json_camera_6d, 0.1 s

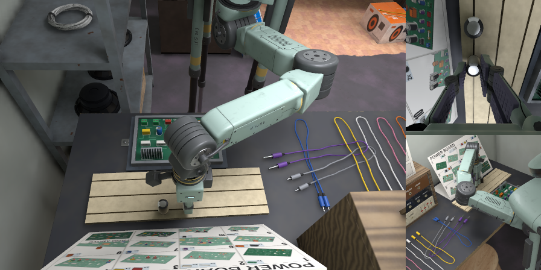R -35 159 671, -5 59 80, -8 -80 59, 23. Base. Camera 694, 6 -59 -81
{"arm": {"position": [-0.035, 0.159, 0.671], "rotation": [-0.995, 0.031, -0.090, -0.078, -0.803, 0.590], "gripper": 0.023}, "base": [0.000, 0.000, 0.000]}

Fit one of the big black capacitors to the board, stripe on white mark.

{"arm": {"position": [-0.035, 0.155, 0.667], "rotation": [-0.995, 0.030, -0.090, -0.078, -0.803, 0.591], "gripper": 0.000}, "base": [0.000, 0.000, 0.000]}
